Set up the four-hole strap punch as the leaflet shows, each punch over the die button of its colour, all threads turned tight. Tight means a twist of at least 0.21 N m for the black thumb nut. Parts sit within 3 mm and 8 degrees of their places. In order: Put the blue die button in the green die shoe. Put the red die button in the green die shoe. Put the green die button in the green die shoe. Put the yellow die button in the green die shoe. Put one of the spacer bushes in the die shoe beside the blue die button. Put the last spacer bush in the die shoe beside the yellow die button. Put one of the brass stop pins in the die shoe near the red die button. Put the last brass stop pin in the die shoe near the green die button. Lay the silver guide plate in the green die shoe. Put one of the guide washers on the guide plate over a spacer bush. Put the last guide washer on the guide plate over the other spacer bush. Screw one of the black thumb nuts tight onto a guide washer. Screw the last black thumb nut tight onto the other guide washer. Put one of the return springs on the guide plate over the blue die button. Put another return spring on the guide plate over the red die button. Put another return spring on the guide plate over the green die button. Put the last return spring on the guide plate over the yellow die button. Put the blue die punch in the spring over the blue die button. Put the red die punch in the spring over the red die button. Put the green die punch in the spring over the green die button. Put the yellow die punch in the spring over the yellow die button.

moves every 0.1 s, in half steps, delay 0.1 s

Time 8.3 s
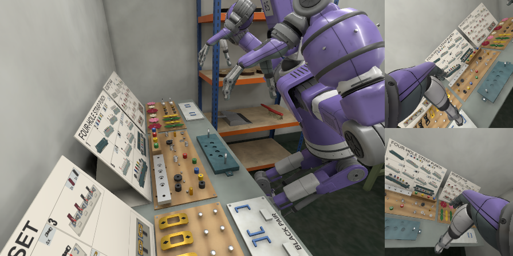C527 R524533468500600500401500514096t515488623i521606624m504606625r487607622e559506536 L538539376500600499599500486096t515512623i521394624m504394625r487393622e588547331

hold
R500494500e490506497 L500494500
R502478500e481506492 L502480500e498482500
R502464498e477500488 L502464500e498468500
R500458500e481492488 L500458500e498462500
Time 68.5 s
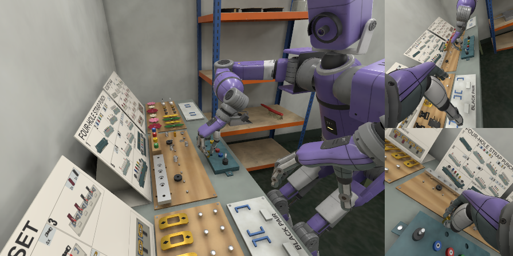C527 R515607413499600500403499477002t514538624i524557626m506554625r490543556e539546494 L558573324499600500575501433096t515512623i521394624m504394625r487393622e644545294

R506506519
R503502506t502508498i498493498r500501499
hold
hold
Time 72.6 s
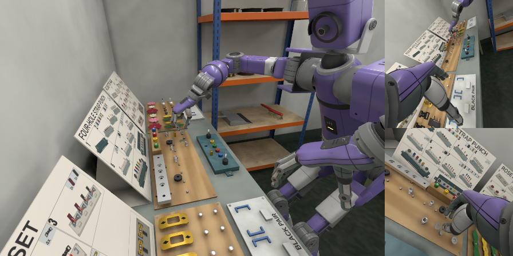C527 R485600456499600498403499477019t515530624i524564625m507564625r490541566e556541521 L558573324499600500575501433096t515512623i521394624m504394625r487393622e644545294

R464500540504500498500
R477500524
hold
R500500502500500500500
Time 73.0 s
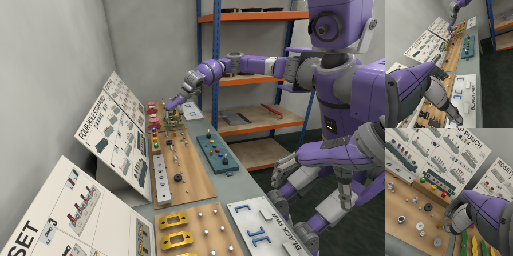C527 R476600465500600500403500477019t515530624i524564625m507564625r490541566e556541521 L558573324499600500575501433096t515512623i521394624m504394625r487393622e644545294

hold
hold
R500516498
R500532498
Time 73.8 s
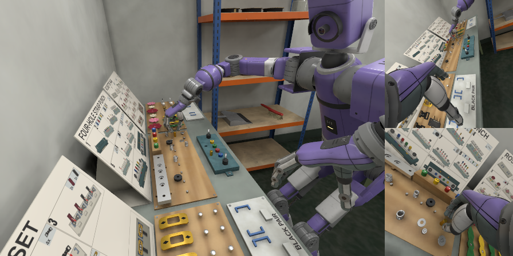C527 R476610465500600500403500477017t515531624i524563625m507563625r490541566e555544520 L558573324499600500575501433096t515512623i521394624m504394625r487393622e644545294

R500512498t500505500i499495500m500496500
R500504500t500505500i499495500m500496500
Ri500495500m500496500
Rt500500499m500496500
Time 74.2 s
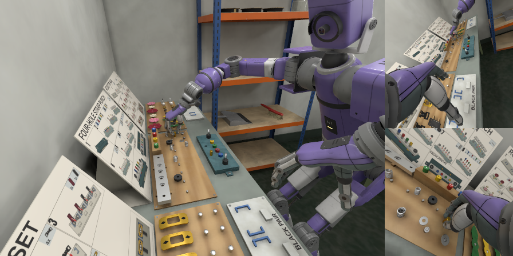C527 R476613465500600500403500477006t515536625i524557626m507558625r490541566e555546519 L558573324499600500575501433096t515512623i521394624m504394625r487393622e644545294

Rt500504498i500499499m499499499
Rt501509497i499498499m499498499r500500498
Rt501511497r500500497
R500496500t501507498i499498499m500498499
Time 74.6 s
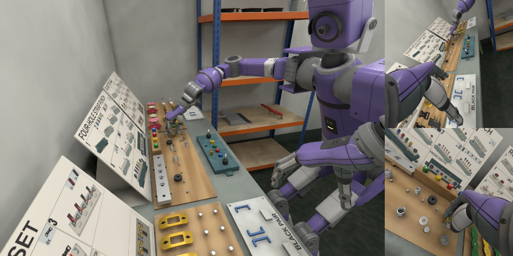C527 R476613465500600500403500477004t515538624i524556625m506558625r490541565e555546519 L558573324499600500575501433096t515512623i521394624m504394625r487393622e644545294

R502482498t500505499i499497499r500500497
R509468493t500504499i499496498m500496498r500500497
R531470475
R557480456r500500497e505488507
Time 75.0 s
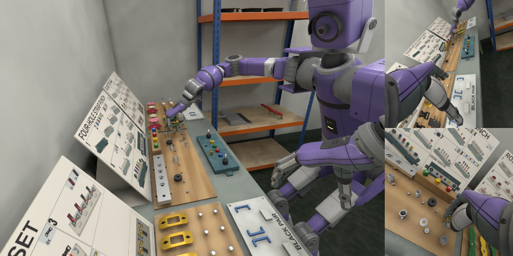C527 R477608464500600500403500477004t515538624i524556625m506558625r490541561e555545520 L558573324499600500575501433096t515512623i521394624m504394625r487393622e644545294

R575492441e504490504
R581498438t500506498i499497499r500501498
R586500433t500507497r500501498
R583500434t500508497i499496499m500496498
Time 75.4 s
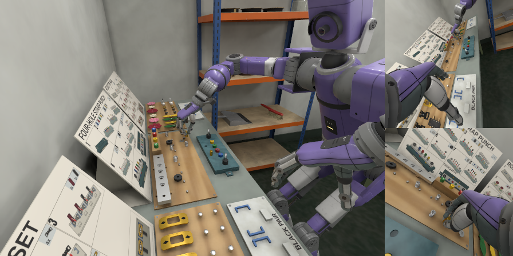C527 R494606451500600500403500478004t515538624i524556625m506558625r490541558e556543521 L558573324499600500575501433096t515512623i521394624m504394625r487393622e644545294

R579500440r500501498
R570502445
R555506458r500501499
R535510472
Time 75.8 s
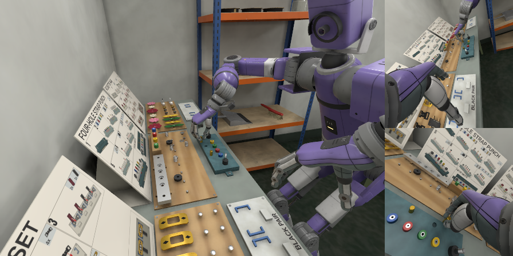C527 R510607438500600500403500477003t515539624i524556625m506558625r490543556e553544517 L558573324500600500575500433096t515512623i521394624m504394625r487393622e644545294

R518508486t499506499
Rt499504499i499497499m500497499
Rr500500501
Rt500505498m500498499
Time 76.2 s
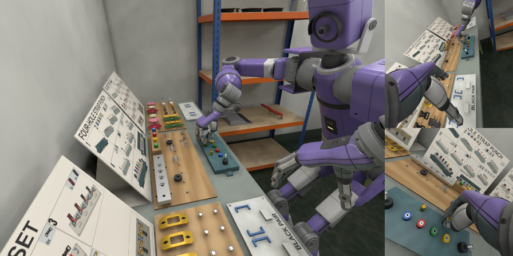C527 R513608435500600500403500477004t515538624i523556625m506558625r490543556e551546515 L558573324499600500575501433096t515512623i521394624m504394625r487393622e644545294

hold
R500502500
R500506500
R500510500
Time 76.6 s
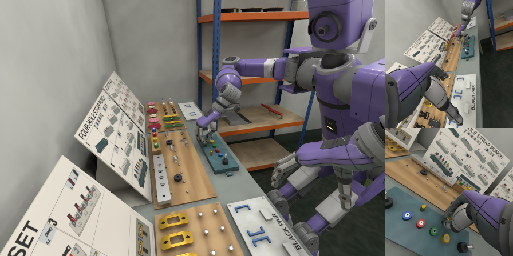C527 R513608435500600500403500477004t515538624i523556625m506558625r490543557e551546515 L558573324499600500575501433096t515512623i521394624m504394625r487393622e644545294

R500512500
R500512500
R500508500
hold
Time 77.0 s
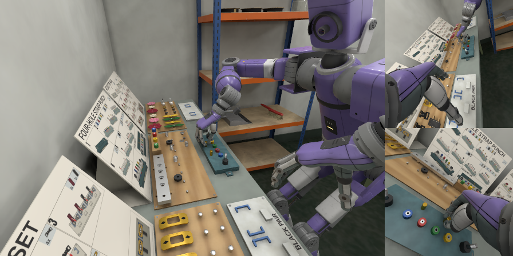C527 R513611435500600500403500477004t515538624i523556625m506558625r490543557e551547515 L558573324499600500575501433096t515512623i521394624m504394625r487393622e644545294

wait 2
Rt500503499i500499499m500499499
Rt499500500i500499500m500499500
Rt500499500i500501500m500501500
Rt500498500i500502500m500502500
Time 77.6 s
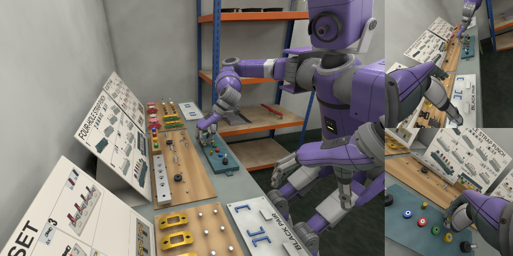C527 R513611435500600500403500477005t515538624i524557625m506558625r490543557e551547515 L558573324499600500575501433096t515512623i521394624m504394625r487393622e644545294

Rt500498500i500503500m500503500
Rt500497500i500503500m500503500
Rt500497500i500503500
Rt500497500i500503500r500498504
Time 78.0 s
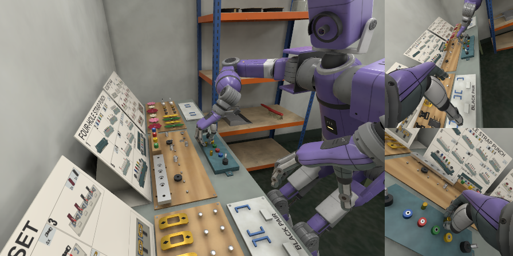C527 R513611435500600500403500477010t515535624i524559625m506561625r490543557e551547515 L558573324499600500575501433096t515512623i521394624m504394625r487393622e644545294

Rt500497500r500499505
Rm500501500r500499505
R500492500i500501500r500499505
R500476500r500499504e500480502
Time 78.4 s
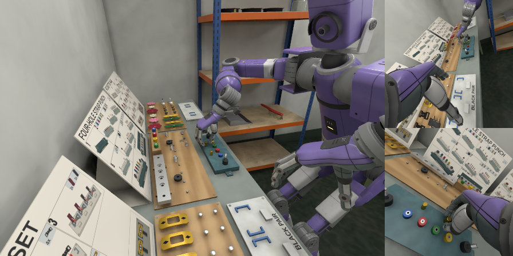C527 R513611435500600500403500477016t514531624i524562625m506562625r490542561e551547515 L558573324499600500575501433096t515512623i521394624m504394625r487393622e644545294

R491460491t501494500i500506500m500506500r500499503
R476452475t501488500i500511500m500511500
R461460454t500486500i500514500m500514500
R443478434
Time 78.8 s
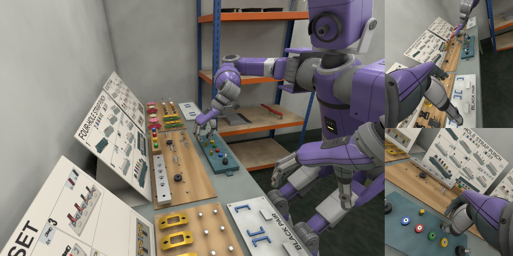C527 R511604433500600500403500477027t515526624i524567625m506568625r490540566e549543513 L558573324499600500575501433096t515512623i521394624m504394625r487393622e644545294

R434496425i500505500
R432502422
R432500422500498502500
R432500422
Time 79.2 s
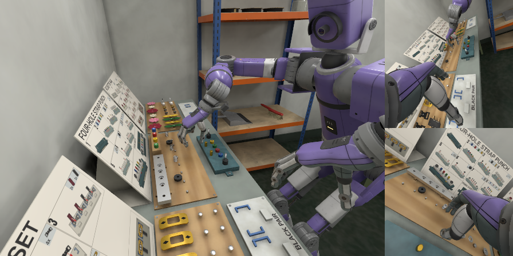C527 R497601418501600500403501477046t515516624i524577625m506578625r490540566e540542497 L558573324500600500575500433096t515512623i521394624m504394625r487393622e644545294

R430500422
R432502422500500502500
R434502425
R439500431
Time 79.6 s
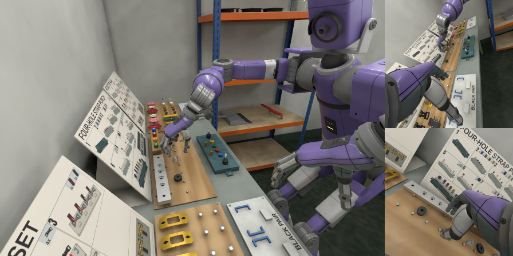C527 R482601401501600500403501477046t515516624i524577625m506578625r490540566e534543477 L558573324500600500575500433096t515512623i521394624m504394625r487393622e644545294

R450500444
R462502458
R475502473
hold
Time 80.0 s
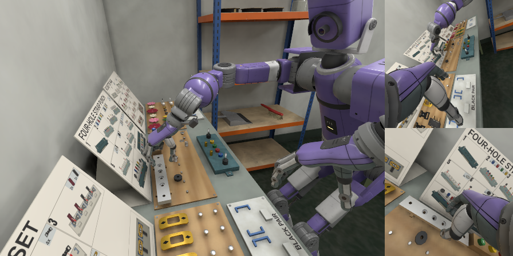C527 R471601389501600500403501477046t515516624i524577625m506578625r490540566e533545460 L558573324500600500575500433096t515512623i521394624m504394625r487393622e644545294

hold
R500500502500500502500
hold
R500508500
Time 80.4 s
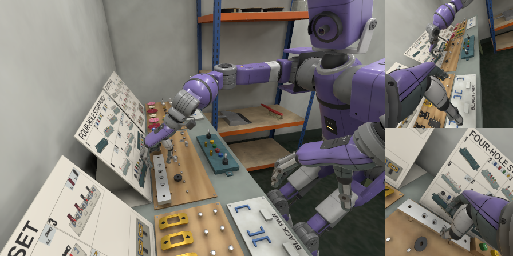C527 R470601388500600500403500477046t515516624i524577625m506578625r490540566e534545458 L558573324499600500575501433096t515512623i521394624m504394625r487393622e644545294

R500522498500500502500
R500538498
R502552498500502502500
R502548500t500505500i500495500m500496500
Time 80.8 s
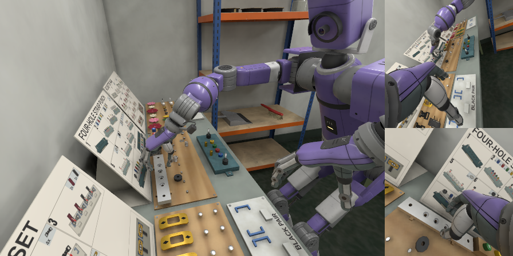C527 R470605388499600500403499477046t515516624i524577625m506578625r490540566e534547457 L558573324499600500575501433096t515512623i521394624m504394625r487393622e644545294

R500536500500500502500
R500522500t500505500m500496500
Rt500504500m500496500
Rt500499500i500501500m500496500
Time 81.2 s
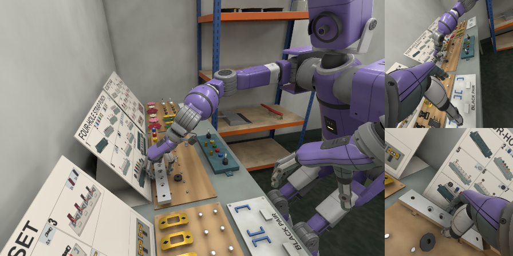C527 R470613387498600500403498477039t515520624i524573625m506574625r490540566e534552457 L558573324499600500575501433096t515512623i521394624m504394625r487393622e644545294

Rt501504500i500497500m500498500
Rt502518496i499490498m500492498r500500498
Rt503532490i498484496m500487495r500500497
Rt503534488i498483496m500485494
R500498500t503534488i498482495m499483494r500500497
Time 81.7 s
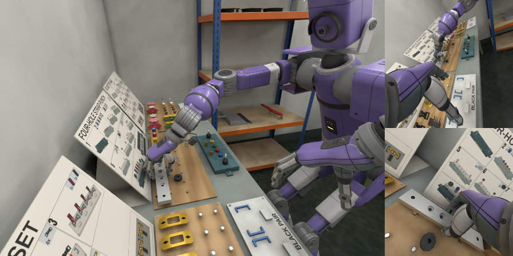C527 R470614388498600500403498477035t515522624i524572625m506572625r490540564e534552457 L558573324499600500575501433096t515512623i521394624m504394625r487393622e644545294

R500482500r500500497
R502460502
R513436511r500500497
R530424525
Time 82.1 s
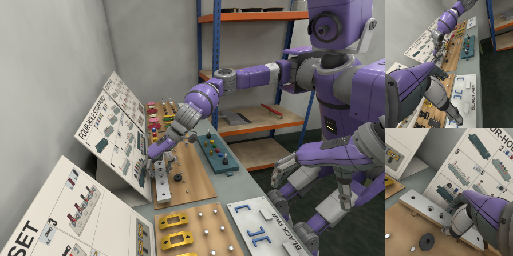C527 R470610388498600500403498477034t515523624i523572625m506572625r490540561e534550458 L558573324500600500575501433096t515512623i521394624m504394625r487393622e644545294

R556442544
R574468560r500501498
R585488569500500498500e506478591
R585494569
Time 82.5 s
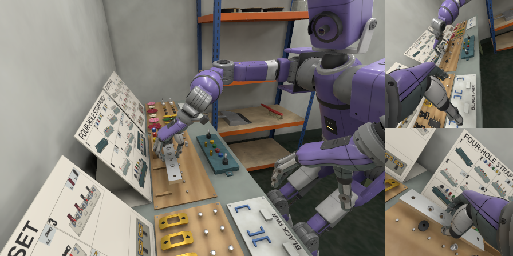C527 R481599396497600500403497477034t515523624i523572625m506572625r490540558e533543473 L558573324499600500575501433096t515512623i521394624m504394625r487393622e644545294

R589498570r500501499
R587498570
R587500570500500496500
R587500570r500501499
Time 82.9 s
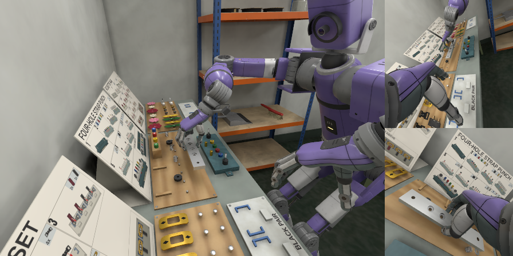C527 R499598411497600500403497477034t515523624i523572625m506572625r490542557e537540491 L558573324499600500575501433096t515512623i521394624m504394625r487393622e644545294

R582500565
R576500560
R559500546
R541500532502500496500e517494526
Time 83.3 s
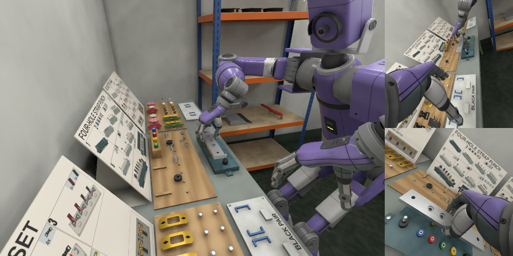C527 R517598424498600499403498477034t515523624i523572625m506572625r490543556e544541506 L558573324499600500575501433096t515512623i521394624m504394625r487393622e644545294

R520500516e509492513
R506498505e503498506
Re500498500
hold
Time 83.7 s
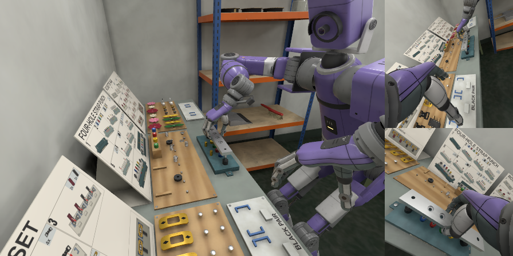C527 R522598429499600500403499477034t515523624i523572625m506572625r490543556e547540510 L558573324499600500575501433096t515512623i521394624m504394625r487393622e644545294

hold
hold
hold
R502500500
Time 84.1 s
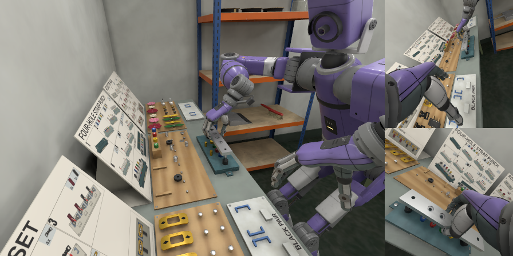C527 R522598429500600500403500477034t515523624i523572625m506572625r490543556e547540510 L558573324499600500575501433096t515512623i521394624m504394625r487393622e644545294

R502502500
R502502500498498502500
R502502500
R502504500
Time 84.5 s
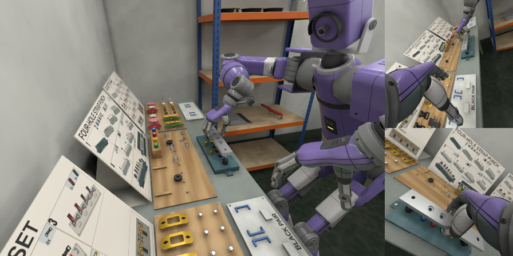C527 R523599428499600500403499477034t515523624i523572625m506572625r490543556e547541510 L558573324499600500575501433096t515512623i521394624m504394625r487393622e644545294

R502508500
R500510500t502534487
R500508500
R500504500
